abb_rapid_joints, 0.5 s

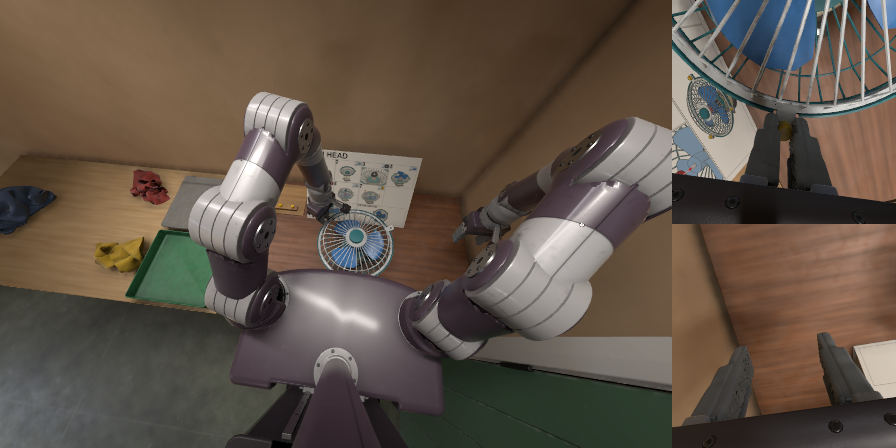R joints 33 11 35 107 -1 26 -33, 328 -365 229, -1 0 -100, -1 100 0, 60. L joints -14 27 35 103 1 16 74, 384 104 151, -1 0 -100, -87 50 0, 13. Torso joints 778. Base. Camera 5 7 873, 45 6 -89, 13 -99 0
T_ROB_R: MoveAbsJ [32.9,11.3,35.2,107.4,-1.1,26.4,-32.5], vmax, fine, tool0;
T_ROB_R: g_MoveTo 60.3;
T_ROB_L: MoveAbsJ [-14.5,27.4,34.5,102.6,0.9,15.6,73.8], vmax, fine, tool0;
T_ROB_L: g_MoveTo 13.5;
Set_torso [778.0];
Set_base [0.0,0.0,0.0];

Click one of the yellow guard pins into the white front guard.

T_ROB_R: MoveAbsJ [32.9,11.3,35.2,107.3,-1.1,26.5,-32.4], vmax, fine, tool0;
T_ROB_L: MoveAbsJ [-14.3,29.2,35.1,101.5,1.2,14.4,73.4], vmax, fine, tool0;
T_ROB_L: g_MoveTo 0.0;
Set_base [0.1,0.0,0.0];
